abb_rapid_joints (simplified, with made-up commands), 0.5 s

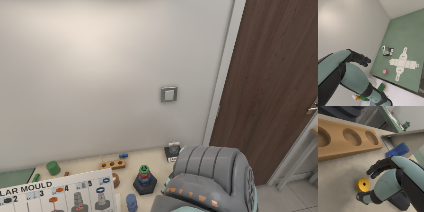R joints -26 24 31 80 103 -98 -77, 124 -476 27, 0 0 -100, 56 83 0, 42, tips 13 12 105, 20 67 105, 5 67 105. L joints -27 93 66 110 134 -110 53, 306 469 597, 0 0 -100, -100 0 0, 81, tips 13 10 103, 18 -89 104, 3 -90 105. Torso joints 434. Base. Head -67 33. Camera 25 -81 787, 32 -77 -55, -92 -39 0
T_ROB_R: MoveAbsJ [-25.7,24.4,31.1,80.0,102.5,-97.8,-76.8], v10, fine, tool0;
T_ROB_R: g_MoveTo 42.0;
T_ROB_R: Set_thumb [12.8,12.2,104.5];
T_ROB_R: Set_index [19.9,66.5,105.5];
T_ROB_R: Set_middle [5.5,67.0,105.1];
T_ROB_L: MoveAbsJ [-26.7,92.6,66.1,109.9,133.7,-110.5,53.0], v10, fine, tool0;
T_ROB_L: g_MoveTo 80.6;
T_ROB_L: Set_thumb [12.7,10.3,103.3];
T_ROB_L: Set_index [17.8,-89.0,104.3];
T_ROB_L: Set_middle [3.4,-89.5,105.3];
Set_torso [434.2];
Set_base [0.0,0.0,0.0];
Set_head [-67.3,33.5];

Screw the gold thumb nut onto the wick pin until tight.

T_ROB_R: MoveAbsJ [-24.6,23.9,31.1,77.2,101.2,-96.6,-79.2], v30, fine, tool0;
T_ROB_R: g_MoveTo 24.6;
T_ROB_R: Set_thumb [12.9,20.4,104.5];
T_ROB_R: Set_index [19.9,55.8,105.5];
T_ROB_R: Set_middle [5.5,57.4,105.1];
Set_base [-0.2,0.0,0.0];
Set_head [-67.2,33.5];
